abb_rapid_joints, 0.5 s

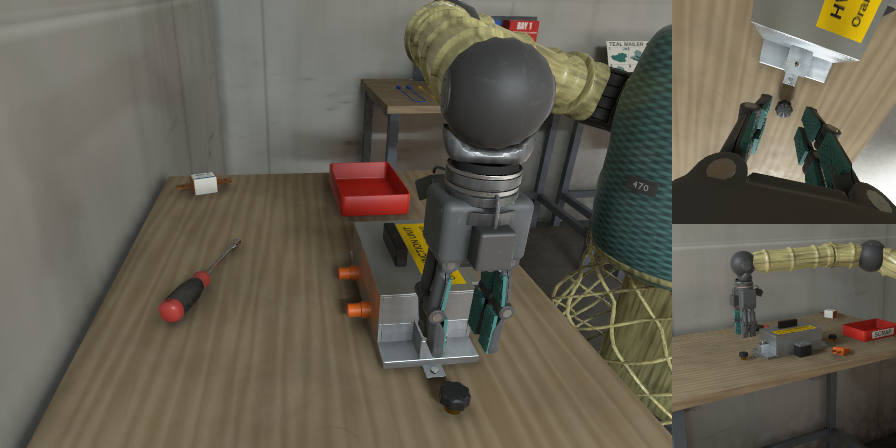R joints 108 0 78 63 -69 -87 -10, 828 225 104, 0 0 -100, -95 32 0, 42. Torso joints 494. Base. Camera 1116 522 409, -40 -80 -44, -90 43 2
MoveAbsJ [107.6,-0.4,78.2,63.2,-68.9,-87.5,-9.9], vmax, fine, tool0;
g_MoveTo 41.9;
Set_torso [493.8];
Set_base [0.0,0.0,0.0];

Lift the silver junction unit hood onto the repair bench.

MoveAbsJ [111.3,11.5,78.8,76.2,-67.9,-88.7,-8.9], vmax, fine, tool0;
Set_torso [492.6];
